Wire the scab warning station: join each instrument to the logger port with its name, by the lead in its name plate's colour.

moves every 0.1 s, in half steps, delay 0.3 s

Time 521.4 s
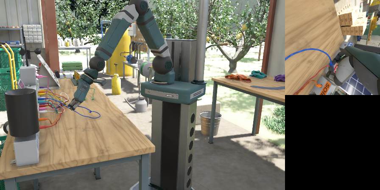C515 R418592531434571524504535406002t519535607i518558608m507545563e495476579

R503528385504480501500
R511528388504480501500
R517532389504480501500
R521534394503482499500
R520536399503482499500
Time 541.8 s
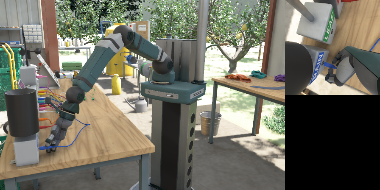C515 R413614467476547415479583552010t518529606i518565608m506544574e480510547

hold
Ri500495500
Rt500498500i501495500
Ri501495500
Ri501495500
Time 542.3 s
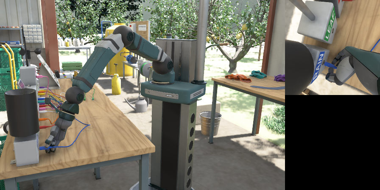C515 R412614466476546415479583551005t518532607i518561608m506544574e480511547

Rt500501499i500499499
Rt500505498i500497498m500500498
Rt501507497i501496497m500500497
Rm500500497
Ri501495498m500500497
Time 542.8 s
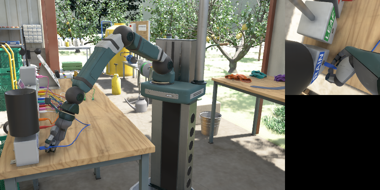C515 R412614466476546415479583551004t518531606i519556608m506544574e480511547

Rt500505498m500500497
Rm500500497
R500500500i501494497m500500497
hold
Rm500500497
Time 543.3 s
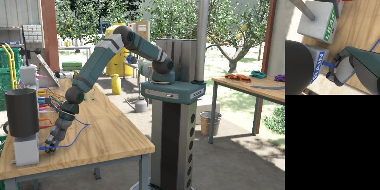C515 R413614466476546415479583551001t518534606i519557608m506544570e480511547

hold
Rt501508496i501491495m500500497
R500498500t502517490i503483489m500500499
R497496501t504526482i506475480
R496494499t504528480i507474478m500501499
R492494497t504528480i507473478
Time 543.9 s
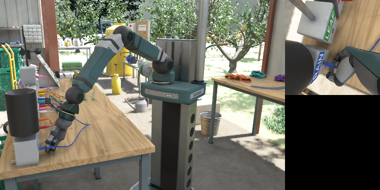C515 R413614466476546415479583551001t518534606i519557608m506544565e480511547

R489494495500500500500
R486494496i507473477m500500499
R485494493
R485494493
R484494492
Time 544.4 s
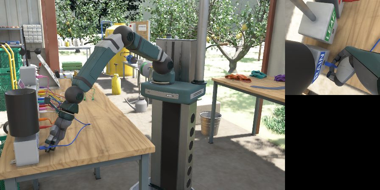C515 R412614466476547415479583552000t517536605i518556608m506545564e479511547

R485494493499500502500
hold
R486492496
R483494496
hold
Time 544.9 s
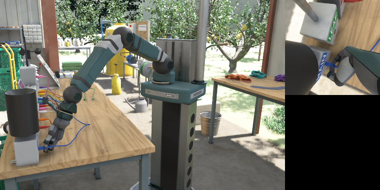C515 R411614466476548415479583552000t517536605i518557608m506545563e479512547

R484494495
hold
R485494493
hold
hold
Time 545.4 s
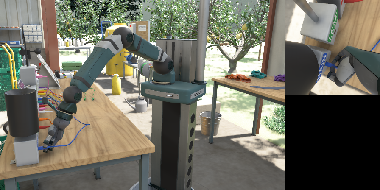C515 R410614466475548416479583552000t516536605i518557608m506545563e479512547

R492496497t503515491i503484490
R499498502500500500500t501500500i500499500
R500500500t500498500i500502500
R501500498t500496500i499503499
Rt500493501i499507499m500499503
R505498503500500500500t502492501i499507499m500499506
R511488519t502496501i499504500
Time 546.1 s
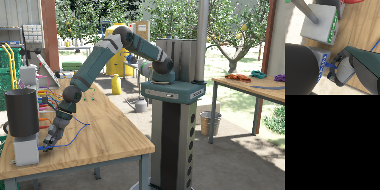C515 R410614466475547416480583552003t515534606i518559609m506545563e479512547

R518474538500502500500t502501500i500501500m500500506
R536458547m500500505
R553448554500498500500m500500504
R553446568504492505500m500500503
R540448581506484509500t500499500i500501500
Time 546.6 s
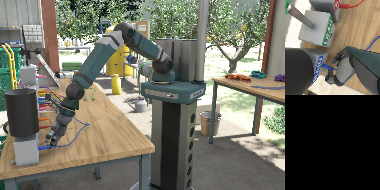C515 R413610471475547416480583552011t517528607i517565608m506544570e480507549

R517456595510480514500
R502462604512478518500
R496468609514476519500
R498472609517476518500
R505476610517478518500
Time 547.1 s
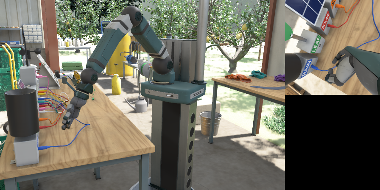C515 R423598491480550415468578553011t517529607i518566608m506544574e488488561

R509478611517478518500
R511480612519478519500
R510482614521476519500
R504486612523476520500
R494490608526476519500
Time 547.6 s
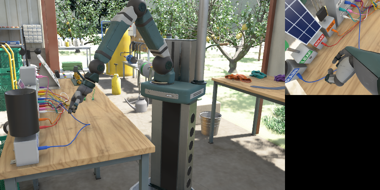C515 R424592519488558420445563555011t517528607i518566608m506544574e494477577

R482494605526478519500
R471496603527480517500
R460496603528480516500
R452498603531480515500
R447498604529482514500
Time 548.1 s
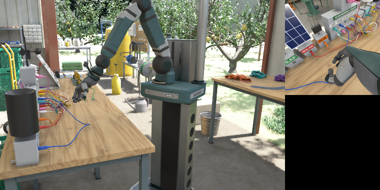C515 R423589546492572432425541552011t517528607i518566608m506544574e500471590

R449500605530484512500
R453498605531484511500
R459498607530484510500
R462498609531486508500
R467502610531486508500
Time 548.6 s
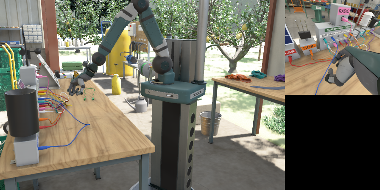C515 R412589572492587451413518546011t517528607i518566608m506544574e497471597

R470504612532484506500
R475506612533484505500
R479512613532484502500
R482518612532484502500
R485522612535482501500
